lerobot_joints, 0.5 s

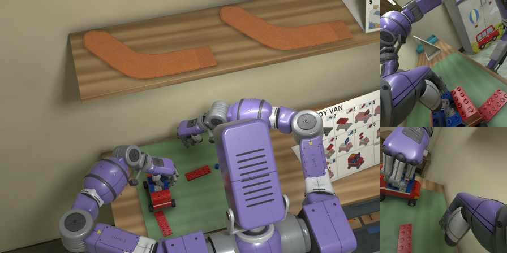R joints 130 21 -107 82 101 -40 -2, 588 44 891, 0 0 -100, 50 87 0, 0, tips 21 44 80, 17 48 124, 6 43 74, -10 40 66. L joints 123 61 -97 106 123 -60 -58, 454 159 892, -3 -5 -100, 4 100 -5, 11, tips 14 -33 124, 23 -58 125, 6 -59 125, -10 -43 56. Torso joints 350. Base. Camera -371 313 2361, 57 -16 -81, -28 -96 0
{"right_j1.pos": 129.7, "right_j2.pos": 21.4, "right_j3.pos": -106.9, "right_j4.pos": 82.2, "right_j5.pos": 100.9, "right_j6.pos": -40.4, "right_j7.pos": -2.2, "right_grip.pos": 0, "right_thumb_x.pos": 20.9, "right_thumb_y.pos": 43.9, "right_thumb_z.pos": 80.4, "right_index_x.pos": 17.2, "right_index_y.pos": 47.6, "right_index_z.pos": 124.5, "right_middle_x.pos": 6.2, "right_middle_y.pos": 43.4, "right_middle_z.pos": 74.1, "right_ring_x.pos": -10.2, "right_ring_y.pos": 40.2, "right_ring_z.pos": 66.3, "left_j1.pos": 123.2, "left_j2.pos": 61.4, "left_j3.pos": -97.4, "left_j4.pos": 106.0, "left_j5.pos": 122.9, "left_j6.pos": -60.1, "left_j7.pos": -58.0, "left_grip.pos": 11, "left_thumb_x.pos": 13.6, "left_thumb_y.pos": -32.6, "left_thumb_z.pos": 124.1, "left_index_x.pos": 22.8, "left_index_y.pos": -58.1, "left_index_z.pos": 124.7, "left_middle_x.pos": 5.8, "left_middle_y.pos": -59.0, "left_middle_z.pos": 124.7, "left_ring_x.pos": -9.9, "left_ring_y.pos": -43.3, "left_ring_z.pos": 56.0, "t1.pos": 349.5, "forward.pos": 0.0, "left.pos": 0.0, "turn_left.pos": 0.0}

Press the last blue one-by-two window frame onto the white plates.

{"right_j1.pos": 129.8, "right_j2.pos": 21.4, "right_j3.pos": -106.9, "right_j4.pos": 82.3, "right_j5.pos": 100.9, "right_j6.pos": -40.4, "right_j7.pos": -2.2, "right_grip.pos": 0, "right_thumb_x.pos": 21.5, "right_thumb_y.pos": 44.3, "right_thumb_z.pos": 80.3, "right_index_x.pos": 16.8, "right_index_y.pos": 48.0, "right_index_z.pos": 124.8, "right_middle_x.pos": 6.6, "right_middle_y.pos": 43.3, "right_middle_z.pos": 74.1, "right_ring_x.pos": -10.2, "right_ring_y.pos": 40.2, "right_ring_z.pos": 66.2, "left_j1.pos": 123.4, "left_j2.pos": 61.5, "left_j3.pos": -97.2, "left_j4.pos": 106.1, "left_j5.pos": 123.0, "left_j6.pos": -60.5, "left_j7.pos": -57.7, "left_grip.pos": 0, "left_thumb_x.pos": 15.4, "left_thumb_y.pos": -45.4, "left_thumb_z.pos": 120.1, "left_index_x.pos": 21.9, "left_index_y.pos": -52.0, "left_index_z.pos": 123.3, "left_middle_x.pos": 5.6, "left_middle_y.pos": -53.3, "left_middle_z.pos": 122.4, "left_ring_x.pos": -9.9, "left_ring_y.pos": -43.4, "left_ring_z.pos": 56.1, "t1.pos": 349.4, "forward.pos": 0.0, "left.pos": 0.0, "turn_left.pos": 0.0}
